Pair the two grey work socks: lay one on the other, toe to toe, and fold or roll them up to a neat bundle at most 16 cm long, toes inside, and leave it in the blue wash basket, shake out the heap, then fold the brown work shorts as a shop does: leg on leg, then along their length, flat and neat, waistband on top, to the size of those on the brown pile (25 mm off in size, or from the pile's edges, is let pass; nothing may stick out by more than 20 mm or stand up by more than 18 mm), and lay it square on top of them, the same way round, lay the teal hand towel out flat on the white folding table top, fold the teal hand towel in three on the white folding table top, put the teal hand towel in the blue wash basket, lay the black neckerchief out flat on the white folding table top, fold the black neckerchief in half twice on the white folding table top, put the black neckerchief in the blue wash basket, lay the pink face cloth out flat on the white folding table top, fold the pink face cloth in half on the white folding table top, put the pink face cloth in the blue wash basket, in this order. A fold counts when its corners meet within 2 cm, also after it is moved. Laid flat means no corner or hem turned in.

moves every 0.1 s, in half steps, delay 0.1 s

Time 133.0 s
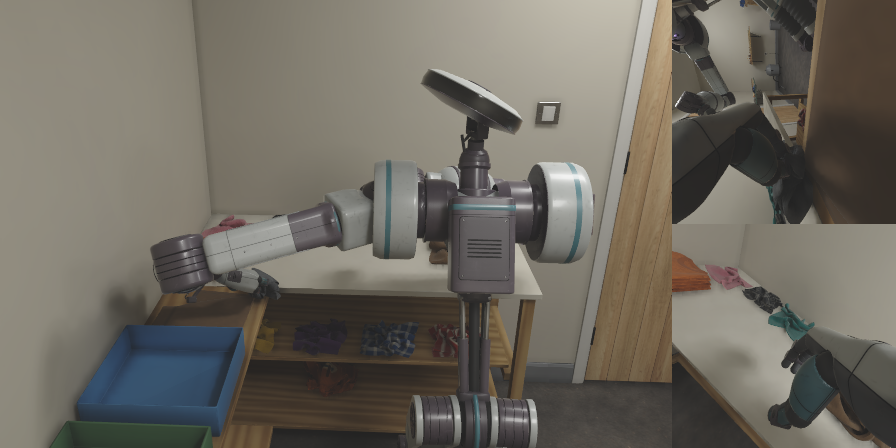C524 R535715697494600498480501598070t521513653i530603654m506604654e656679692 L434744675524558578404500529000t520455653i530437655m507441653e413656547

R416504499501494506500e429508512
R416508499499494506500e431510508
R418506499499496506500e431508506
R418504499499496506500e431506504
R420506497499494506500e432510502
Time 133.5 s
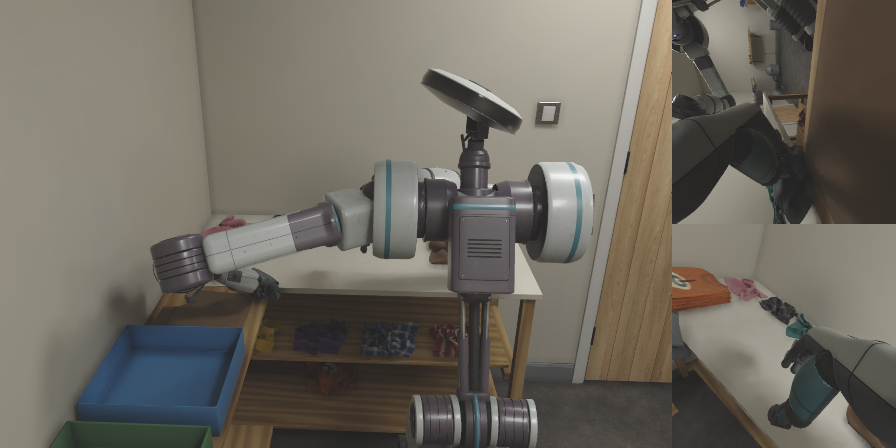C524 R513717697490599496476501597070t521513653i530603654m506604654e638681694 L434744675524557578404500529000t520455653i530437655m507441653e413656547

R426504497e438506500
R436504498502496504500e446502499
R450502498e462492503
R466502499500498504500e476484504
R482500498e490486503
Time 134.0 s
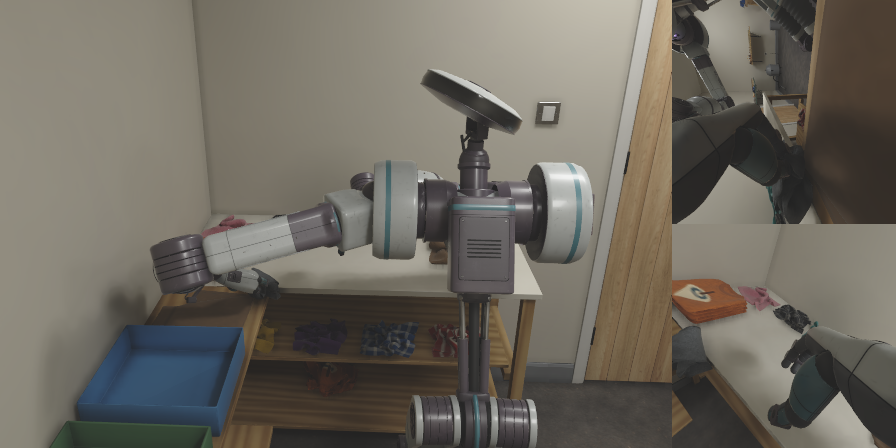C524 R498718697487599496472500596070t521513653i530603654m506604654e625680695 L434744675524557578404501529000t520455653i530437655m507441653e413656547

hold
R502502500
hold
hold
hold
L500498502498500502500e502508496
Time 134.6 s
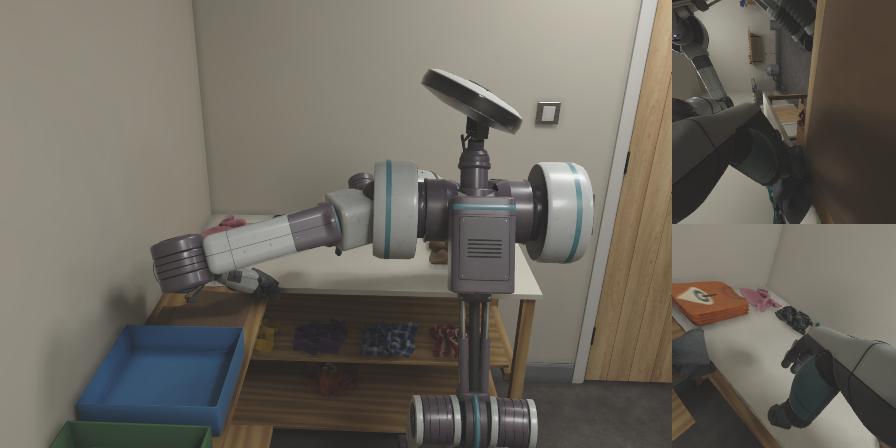C524 R497718697487599496472500596070t521513653i530603654m506604654e625679695 L434743675524557578404501529000t520455653i530437655m507441653e413656547

L502494504494500501500e500504502
L503486508490498503500e495492508
R500498500 L505482512486498505500
L507482517482496504500
L506478521479496506500
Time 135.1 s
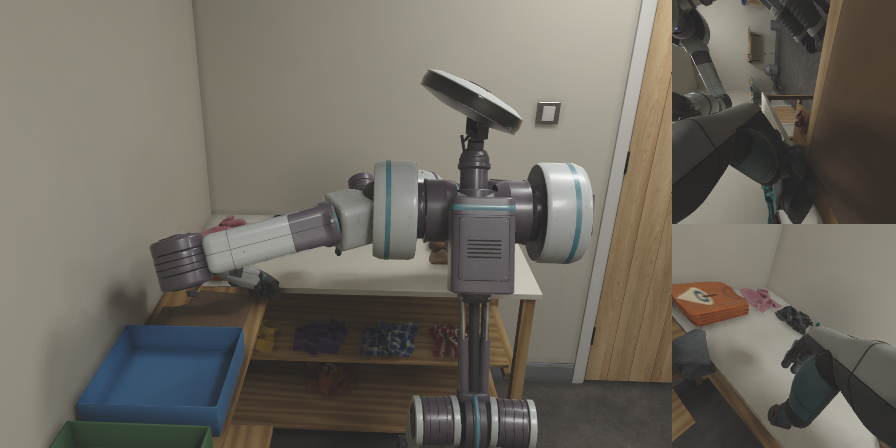C524 R497718696487599496472500596070t521513653i530603654m506604654e625679695 L435741677522564573404500528000t520455653i530437655m507441653e412653550

L506478523477494506500
L506480523477496506500
L506482525479496506500
L508482527479496506500
L508484527479496506500
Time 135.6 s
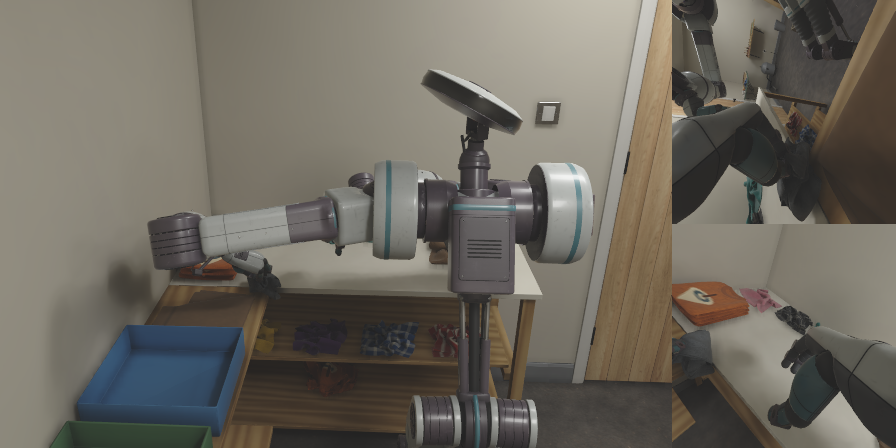C524 R497718697487599496472500596070t521513653i530603654m506604654e625679695 L436736682515578560403501524000t520455653i530437655m507441653e408646559

L508488527477496506500
L507490529477494506500
L507492531479494506500
L507496531479496506500
L507498531482496504500
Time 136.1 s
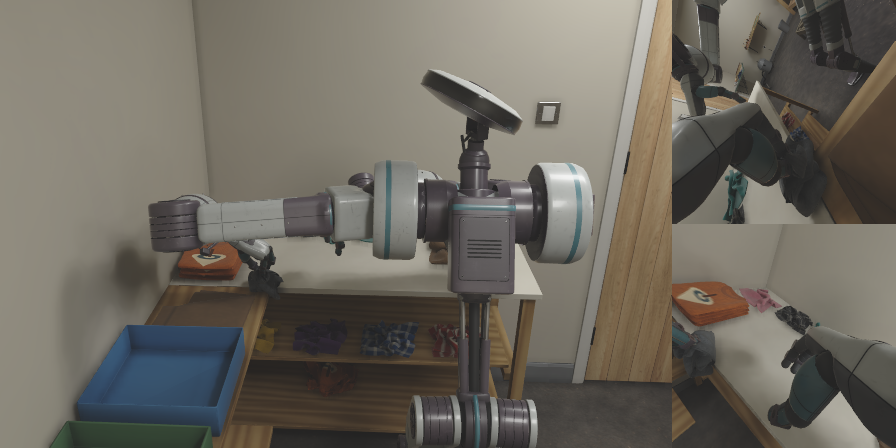C524 R497718697487599496472500596070t521513653i530603654m506604654e625679695 L438734689509589544402500520000t520455653i530437655m507441653e406643572

L509498533484494503500
L509498535484494503500
L511498535484494503500
L511500537486494503500
L509500539486494503500
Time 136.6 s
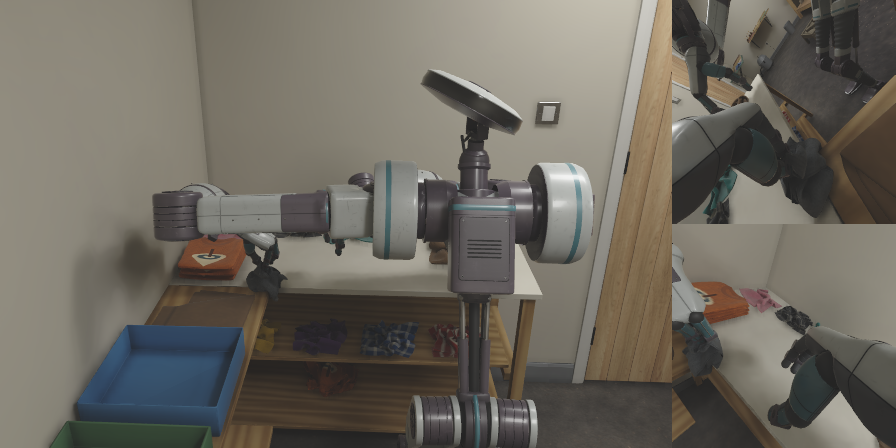C524 R497718697487599496472500596070t521513653i530603654m506604654e625679695 L440734697505595530401501515000t520455653i530437655m507441653e405644586

L510500541486494503500
L512500543486494503500
L512500543484496503500
L512500545484494503500
L512500547486494503500
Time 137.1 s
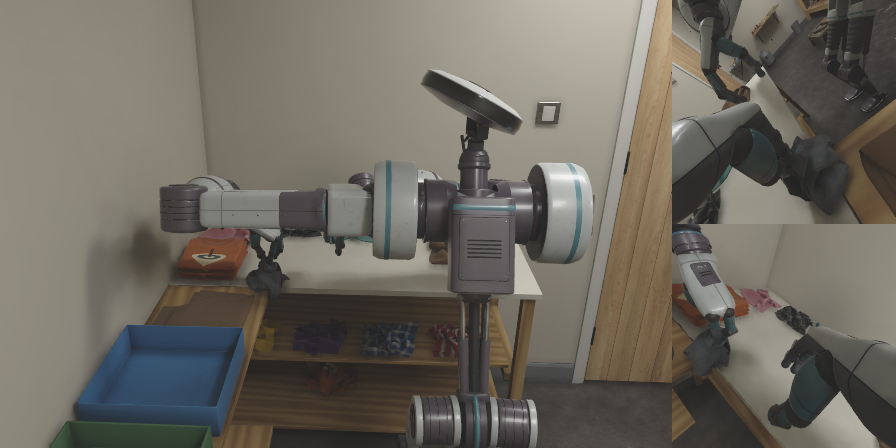C524 R497718697487599496472500596070t521513653i530603654m506604654e625679695 L443734707502599517401501510000t520455653i530437655m507441653e405646602

L512500547486494503500
L512500547486494503500
L512500543486496501500
L511500539488496501500
L509500531492496501500
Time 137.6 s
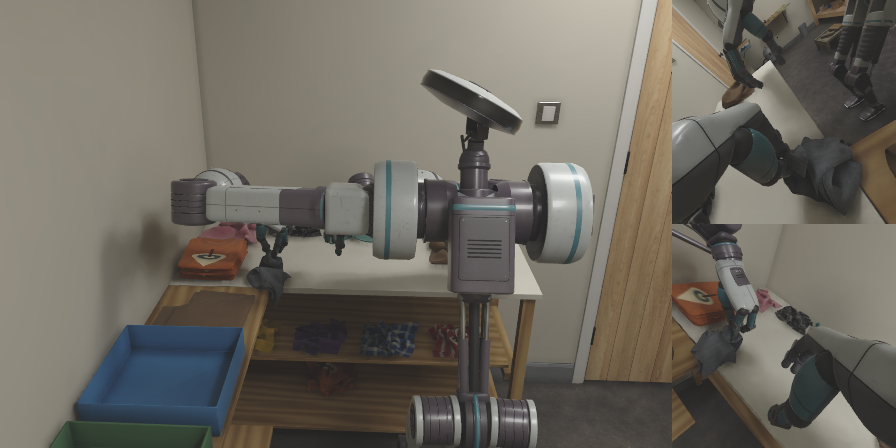C524 R497718697487599496472500596070t521513653i530603654m506604654e625679695 L446734719501600504400501505000t520455653i530437655m507441653e408648618

L506500523494498501500
hold
hold
L500500500
hold
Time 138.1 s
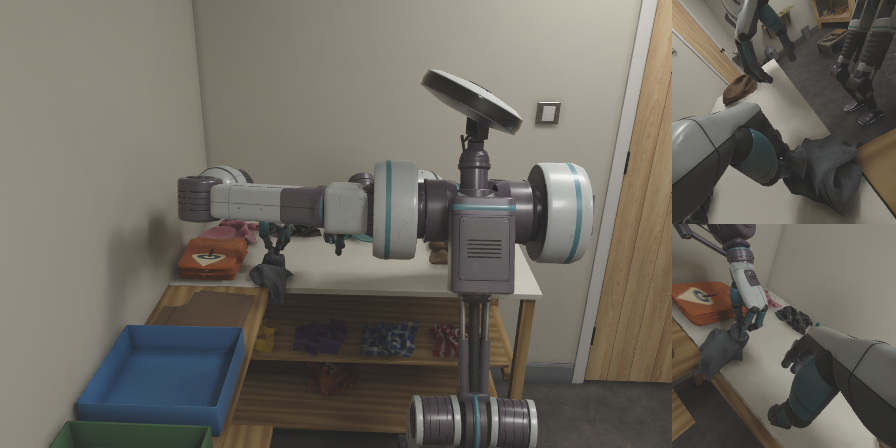C524 R497718697487599496472500596070t521513653i530603654m506604654e625679695 L447734722500600500400500504000t520455653i530437655m507441653e410649622

hold
hold
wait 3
R506500499 L501500506e503496512
R514498497 L505502516500502500500e506496521
R522496496 L510504527500506500500e511500535
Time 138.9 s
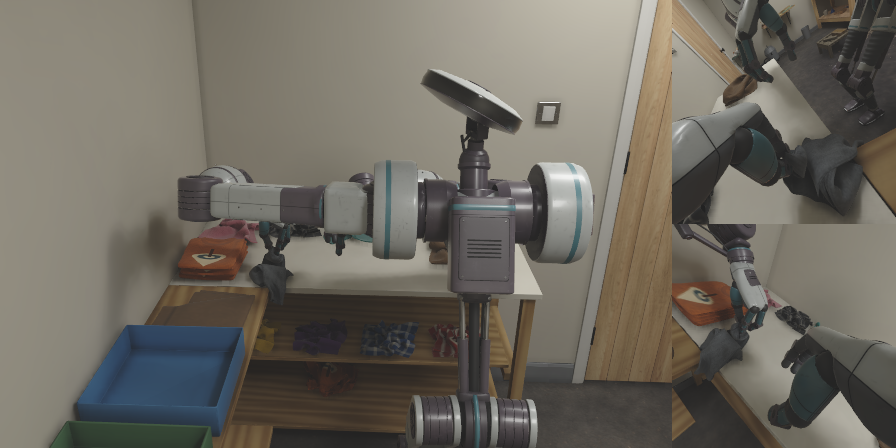C524 R499717696487599496472500596070t521513653i530603654m506604654e626679695 L447734724500600500400500504000t520455653i530437655m507441653e410648624

R531498495 L513510533500510500500
R537494491 L518510542500512500500
R541494492 L522510546500512500500
R541494490e538494501 L524510544500512502500
R543496492 L525510540500512502500
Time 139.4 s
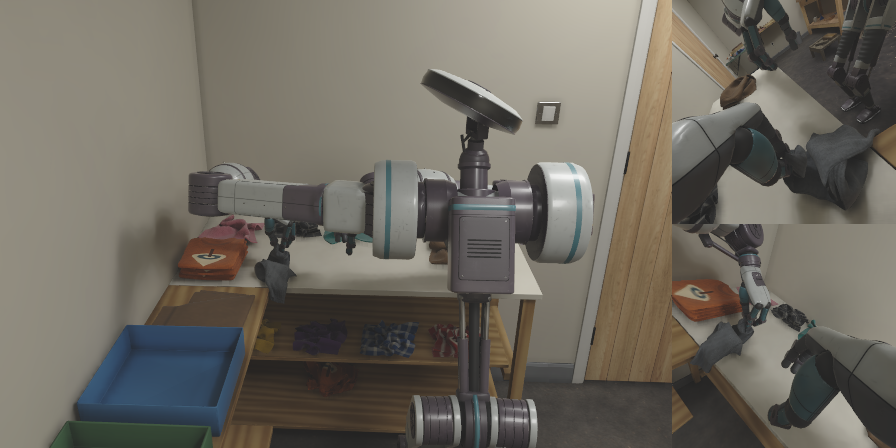C524 R508716694486599496472500596070t521513653i530603654m506604654e635679695 L452736734500600500401500514000t520455653i530437655m507441653e415651637

R541494492 L527508537500512500500
R543496494 L529508535500512500500
R541494496 L529508531500512500500e524500544
R542494498 L532508527500512502500
R540494498e540492498 L536506525502512500500
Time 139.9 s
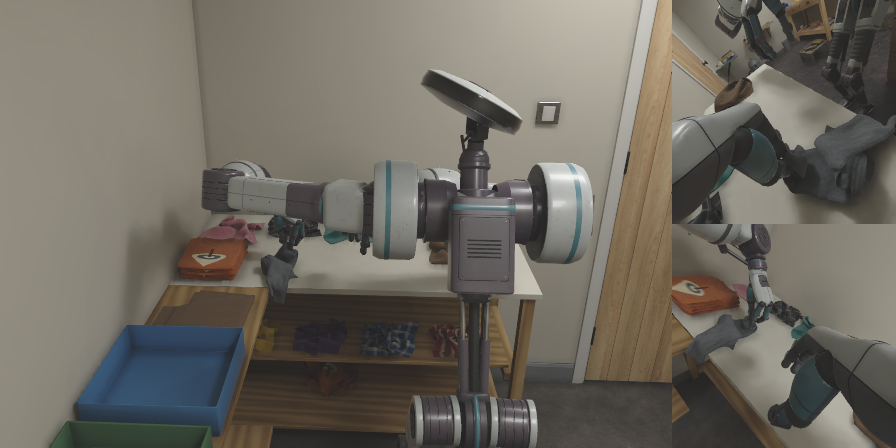C524 R519715693486599496472500596070t521513653i530603654m506604654e645679694 L459738743500600500403500525000t520455653i530437655m507441653e421652649

R540494498e541490496 L540506522500512500500
R540494498 L542506520500512500500
R540494498 L546506520500512500500
R540496498 L549508518500512500500
R538494497 L549506516500512500500
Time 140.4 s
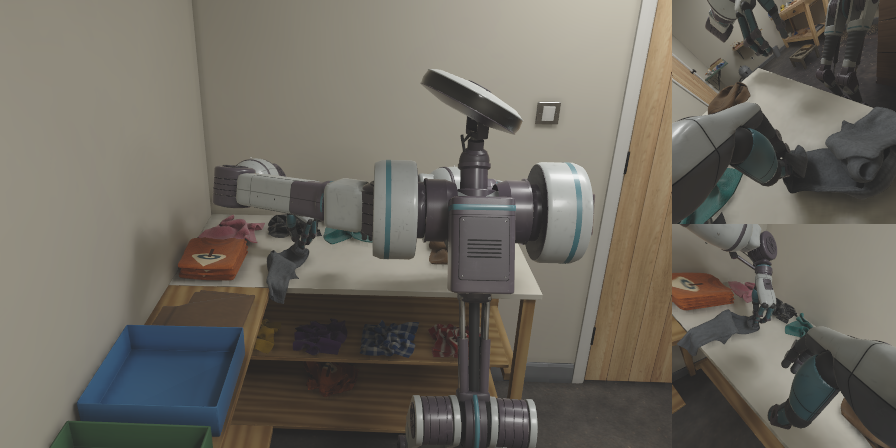C524 R529713692486599496472500596070t521513653i530603654m506604654e656678692 L470740748500600500406500535000t520455653i530437655m507441653e428654659

R538496497 L549508512500512500500
R536498497e537492493 L549506508500510500500
R534498497e535490493 L550506504500510500500e518500524
R534498499500502500500 L548504502500508500500e516498520
R534500499500504500500 L546506502500508500500e517500518
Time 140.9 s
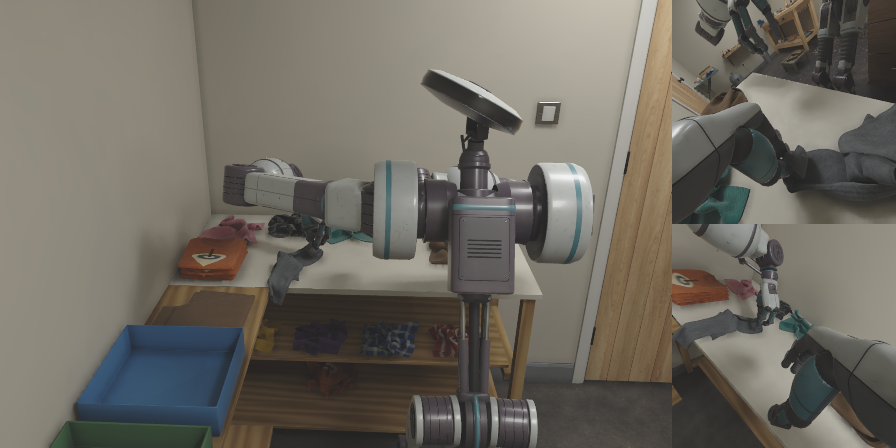C524 R539712691486599496473500596070t521513653i530603654m506604654e665677690 L483741750500600500410500544000t520455653i530437655m507441653e433655665

R532500499500506500500 L546508500500506500500e516504520
R530500497500506498500 L548508500500506498500e515504517
R530500497500506498500 L548506500500506498500
R530500499 L546506498500506500500
R528500498500504500500 L546506498500506500500
